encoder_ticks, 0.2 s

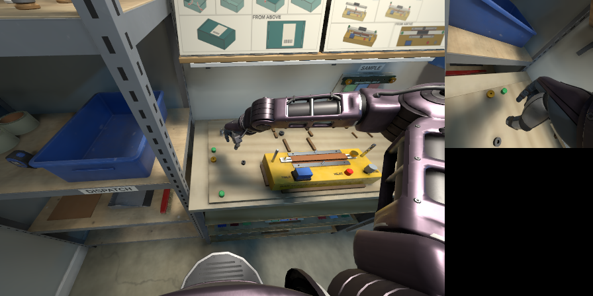R joints 107 43 -113 117 66 -48 52, 494 -64 149, 0 -1 -100, 84 54 0, 20, tips 13 16 105, 13 62 105, 5 36 62, -8 33 55, -18 33 49. Torso joints 683. Base. Camera 129 -3 542, 66 -5 -75, -7 -100 0
3260,2542,765,3375,2804,1502,2640,20,13,16,105,13,62,105,5,36,62,-8,33,55,-18,33,49,683,0,0,2048

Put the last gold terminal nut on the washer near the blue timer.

3260,2545,765,3375,2805,1504,2637,20,13,16,105,13,62,105,5,36,63,-8,33,55,-18,33,49,683,-1,13,2048
